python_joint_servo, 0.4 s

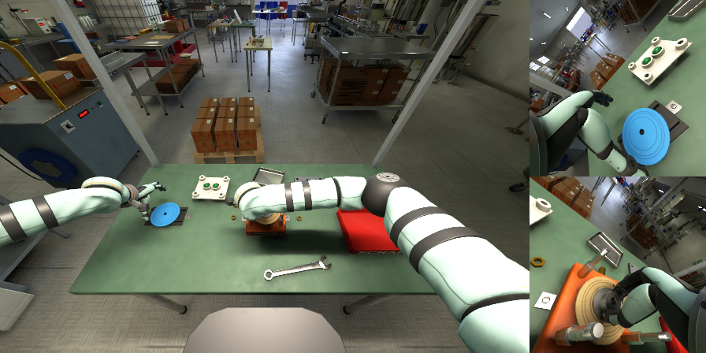R joints 75 21 -82 95 80 -122 160, 462 -3 72, 1 -1 -100, 89 -46 1, 26, tips 13 20 104, 17 59 105, 3 58 105. L joints 37 85 -54 111 61 -50 68, 470 379 85, -1 0 -100, -100 0 1, 81, tips 12 23 96, 18 -102 96, 4 -103 97. Torso joints 291. Base. Head 0 42. Camera 117 2 600, 69 0 -73, 0 -100 0
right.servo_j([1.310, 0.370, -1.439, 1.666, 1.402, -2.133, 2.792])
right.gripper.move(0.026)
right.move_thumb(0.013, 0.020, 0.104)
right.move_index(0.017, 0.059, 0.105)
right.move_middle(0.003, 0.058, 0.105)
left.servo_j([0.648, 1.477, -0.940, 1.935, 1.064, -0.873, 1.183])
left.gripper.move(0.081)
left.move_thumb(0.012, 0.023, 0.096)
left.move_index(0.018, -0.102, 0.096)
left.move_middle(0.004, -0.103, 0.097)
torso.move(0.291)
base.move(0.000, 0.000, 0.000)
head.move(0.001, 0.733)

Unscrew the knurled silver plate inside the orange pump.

right.servo_j([1.274, 0.474, -1.434, 1.782, 1.162, -1.852, 2.367])
right.gripper.move(0.008)
right.move_thumb(0.017, 0.054, 0.089)
right.move_index(0.017, 0.034, 0.095)
right.move_middle(0.004, 0.045, 0.100)
left.servo_j([0.648, 1.477, -0.940, 1.932, 1.065, -0.869, 1.179])
left.move_thumb(0.013, 0.024, 0.095)
